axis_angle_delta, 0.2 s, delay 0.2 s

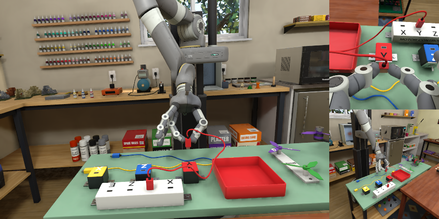R 562 -139 110, 71 -11 -69, -13 -99 3, 12, tips 0 -20 176, 30 93 177, 0 16 177, -30 92 177. Base. Camera 1178 -261 354, -97 8 -23, 10 99 -6

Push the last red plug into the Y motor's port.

position: 2.5 -0.4 0.0; gripper: 0.0; thumb: 0.0 1.1 -0.4; index: 0.0 0.1 -0.1; middle: 0.0 -1.7 -0.7; ring: 0.0 0.2 -0.1
base: 0.0 0.0 0.0
